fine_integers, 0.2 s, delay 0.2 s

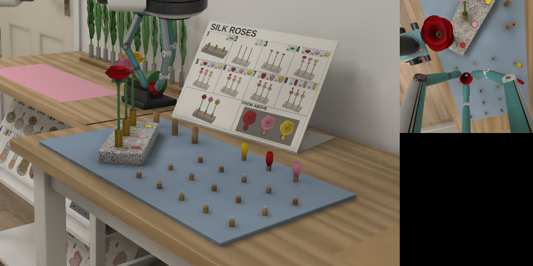R 494 -194 204, 1 0 -100, 71 -71 1, 24, tips 0 -19 200, 15 9 199, -16 9 199. Base. Camera -320 -1257 515, 64 71 -30, 76 -65 5
49406,-19383,20411,28987,12012,73,2393,0,-1892,19960,1530,863,19911,-1628,900,19913,0,0,0

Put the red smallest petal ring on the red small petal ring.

46629,-13409,25245,28984,12029,-42,2157,0,-1875,19932,1396,812,19865,-1480,880,19948,-1,-16,2
